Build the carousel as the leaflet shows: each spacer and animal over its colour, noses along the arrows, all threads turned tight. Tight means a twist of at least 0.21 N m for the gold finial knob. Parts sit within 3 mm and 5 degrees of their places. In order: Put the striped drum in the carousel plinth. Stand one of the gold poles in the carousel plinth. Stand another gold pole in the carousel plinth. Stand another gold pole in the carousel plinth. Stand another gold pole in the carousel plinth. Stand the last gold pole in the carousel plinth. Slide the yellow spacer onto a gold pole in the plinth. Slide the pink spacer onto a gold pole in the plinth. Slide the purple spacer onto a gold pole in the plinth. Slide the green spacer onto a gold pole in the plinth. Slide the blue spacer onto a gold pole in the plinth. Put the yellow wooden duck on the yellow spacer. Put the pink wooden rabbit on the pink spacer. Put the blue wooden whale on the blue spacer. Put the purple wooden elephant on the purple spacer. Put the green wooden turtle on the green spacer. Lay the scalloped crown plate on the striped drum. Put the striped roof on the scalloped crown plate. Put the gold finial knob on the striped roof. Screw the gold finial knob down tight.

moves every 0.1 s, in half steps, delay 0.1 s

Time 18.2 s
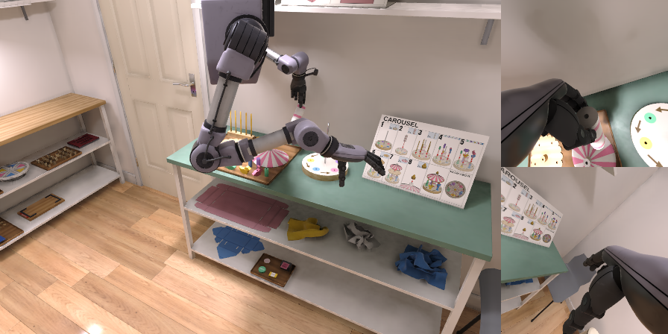C531 R578644469536592487593465510096t515488623i526605624m505606625r484606622l460602603e460626480 L559654648490590457477456414032t515477624i523430625m505431625r488458556l472461551e486575685

L559454438476554495500e522590463
L556456442478554493500
L552458446480554491500
L548460446483554487500
L542462448483556485500
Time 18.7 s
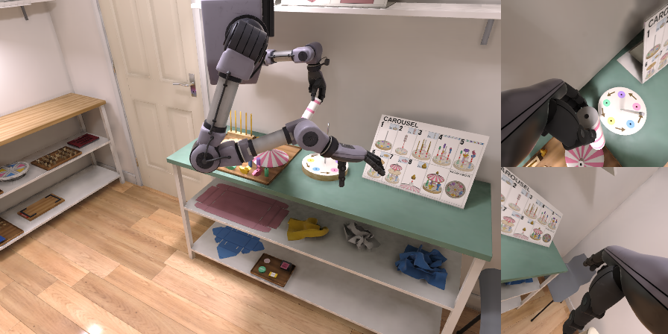C531 R578644469536592487593465510096t515488623i526605624m505606625r484606622l460602603e460626480 L573641632471581449437444446032t515477624i523430625m505431625r488458556l472461551e493597674

L538464452485556485500
L536466457487552483500
L534468457487554481500
L528472461489552480500
L526474463489552478500
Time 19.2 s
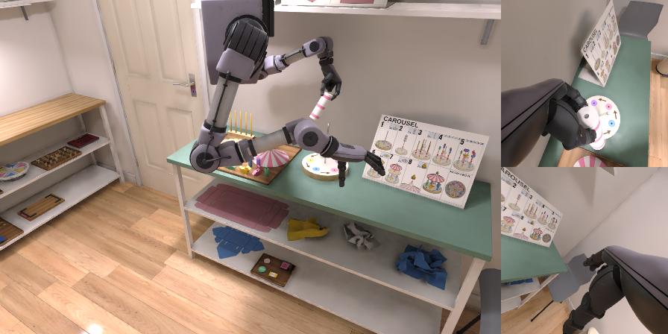C531 R578644469536592487593465510096t515488623i526605624m505606625r484606622l460602603e460626480 L583632619459581457412452494032t515477624i523430625m505431625r488458556l472461551e506610662

L523476465491552478500
L523478467491552478500
L519482467491552476500
L515484471491552474500
L513488473493552472500
